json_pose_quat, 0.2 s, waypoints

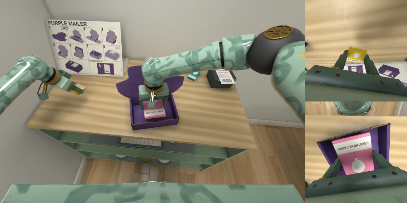R 454 -3 901, 1 0 -100, -14 99 0, 90. L 548 376 902, 32 -19 -93, 51 86 0, 48. Base. Head 0 55. Camera 126 0 1401, 57 0 -82, 0 -100 0
{"right": {"position": [0.454, -0.003, 0.901], "rotation": [0.003, -0.070, 0.998, 0.000], "gripper": 0.090}, "left": {"position": [0.548, 0.376, 0.902], "rotation": [0.181, 0.257, 0.948, -0.052], "gripper": 0.048}, "base": [0.000, 0.000, 0.000], "head": [0.002, 0.961]}

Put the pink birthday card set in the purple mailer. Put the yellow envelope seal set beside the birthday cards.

{"right": {"position": [0.463, -0.002, 0.871], "gripper": 0.085}, "left": {"gripper": 0.043}}
